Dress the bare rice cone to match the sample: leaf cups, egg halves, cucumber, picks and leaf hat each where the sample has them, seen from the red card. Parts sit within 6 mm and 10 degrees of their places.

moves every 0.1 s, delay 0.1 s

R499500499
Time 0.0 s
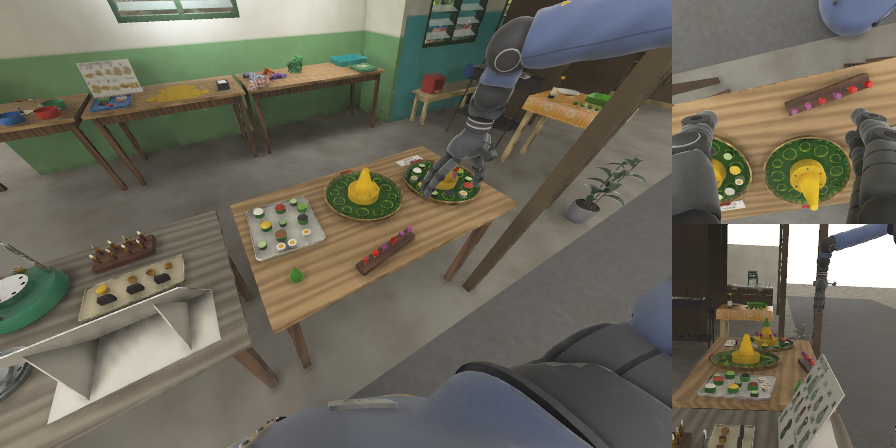C546 R589607398500600501403500477152t500408677i515590678m485590678e654484318

B502497505
B509489519
B517479536
B524471550
B528467558
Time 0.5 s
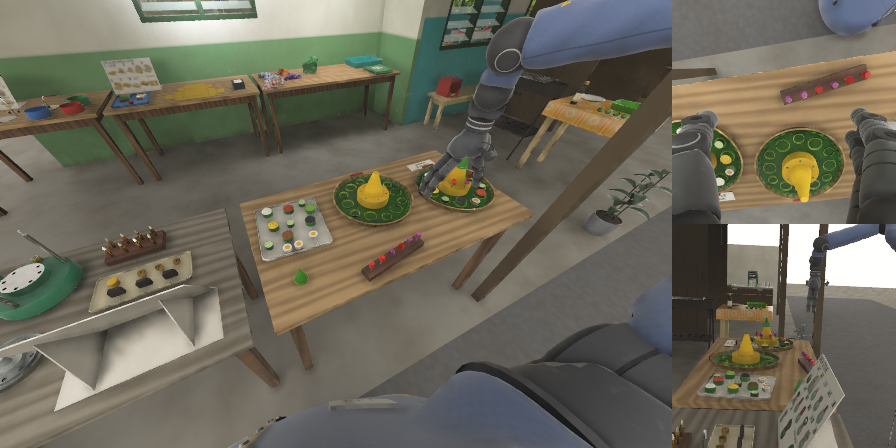C546 R589607398500600501403500477152t500408677i515590678m485590678e655485314

B529466559
B526469553
B520476541
B511486525
hold
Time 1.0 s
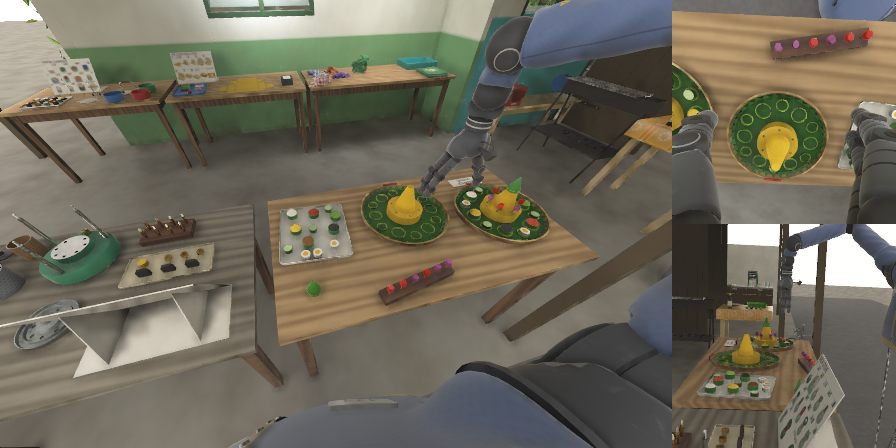C546 R589608398500600500403500477152t500408677i515590678m485590678e654484315

hold
hold
hold
hold
hold
